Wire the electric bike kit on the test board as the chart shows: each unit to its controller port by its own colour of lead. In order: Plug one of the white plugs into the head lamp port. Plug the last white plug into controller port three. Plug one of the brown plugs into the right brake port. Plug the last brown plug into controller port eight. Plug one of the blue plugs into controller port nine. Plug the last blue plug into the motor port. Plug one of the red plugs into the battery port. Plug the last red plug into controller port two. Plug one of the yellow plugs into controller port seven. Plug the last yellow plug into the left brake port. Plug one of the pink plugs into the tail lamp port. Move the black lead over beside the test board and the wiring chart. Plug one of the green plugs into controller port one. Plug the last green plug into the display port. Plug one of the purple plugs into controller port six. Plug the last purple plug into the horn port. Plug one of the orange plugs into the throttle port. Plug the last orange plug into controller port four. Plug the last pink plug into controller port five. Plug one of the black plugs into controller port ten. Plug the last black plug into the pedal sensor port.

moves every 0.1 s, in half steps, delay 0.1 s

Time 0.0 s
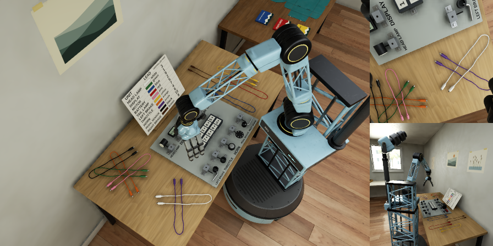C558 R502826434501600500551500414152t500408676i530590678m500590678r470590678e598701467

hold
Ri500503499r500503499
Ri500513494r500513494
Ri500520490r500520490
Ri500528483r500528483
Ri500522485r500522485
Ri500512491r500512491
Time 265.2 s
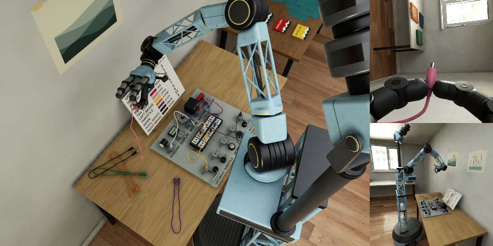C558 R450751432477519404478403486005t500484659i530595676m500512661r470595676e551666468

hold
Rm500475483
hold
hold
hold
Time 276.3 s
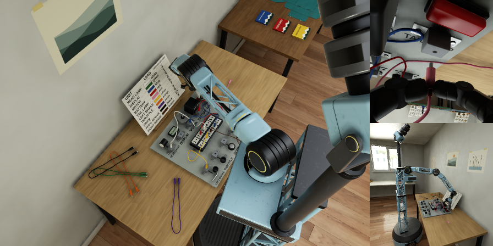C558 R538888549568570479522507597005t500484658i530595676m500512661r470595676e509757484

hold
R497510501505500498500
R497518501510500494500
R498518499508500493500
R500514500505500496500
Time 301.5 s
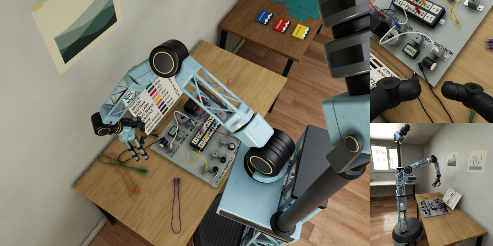C558 R447843448557579523502526404024t500475658i530625657m500522660r470625657e485702448

R467612465471508496500
R467610467472506497500
R471606469474506498500e477618501
R473602470476506499500e480610492
R472598472476506499500
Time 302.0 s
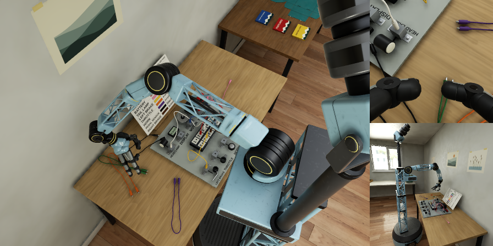C558 R438872438562579498496500400024t500475658i530625657m500522660r470625657e477737452

R474594473478504500500
R480576478482504500500
R485554485487502500500
R490528493
R497510496
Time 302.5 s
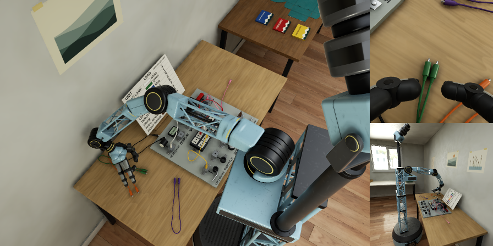C558 R432894431563575480491482402024t500475658i530625657m500522660r470625657e474765448

hold
hold
hold
hold
R515508506
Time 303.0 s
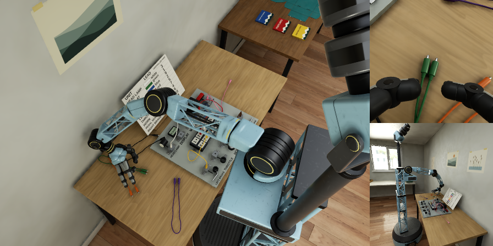C558 R432895430563575480491481402024t500475658i530625657m500522660r470625657e474766448

R531516510
R550526513
R558530514497500501500
R550532513
R531530510
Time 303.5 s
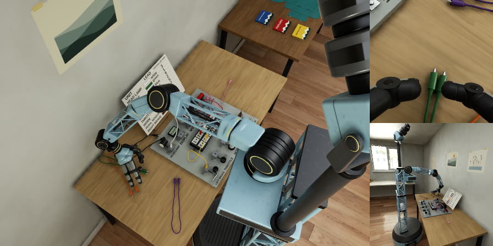C558 R441900433563575480492481402024t500475658i530625657m500522660r470625657e478765453

R514528503
R502524501
R493520501
R487516500
R482510500
